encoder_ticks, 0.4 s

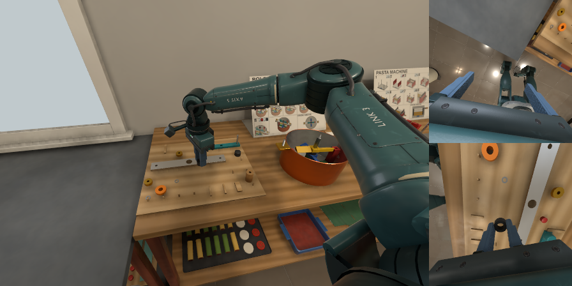R joints 105 32 -114 87 -76 76 -47, 516 -164 97, 0 0 -100, 99 13 0, 25. L joints 130 64 -89 124 -53 109 -113, 291 248 310, 0 0 -100, 0 -100 0, 110. Torso joints 334. Base. Head -24 36. Camera 109 -35 477, 74 -33 -59, -41 -91 0
3248,2411,754,3039,1184,2910,1515,25,3531,2778,1032,3464,1446,3290,761,110,334,0,0,2048,1775,2459

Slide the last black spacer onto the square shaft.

3334,2620,718,3133,1183,2966,1820,16,3531,2778,1032,3464,1445,3290,761,110,334,0,0,2048,1774,2459
